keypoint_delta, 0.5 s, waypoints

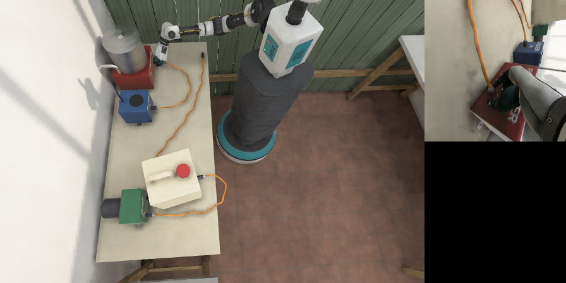R -349 1143 1006, -64 76 8, 14 22 -97, 19, tips 15 23 124, 15 71 126, 6 43 73, -10 40 64, -21 40 57. Base. Camera 2021, 2 93 36, 100 -2 0

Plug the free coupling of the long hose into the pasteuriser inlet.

R514476500501500507501502498t500498500i500501500m500501502r500501502l500499502 B500500500
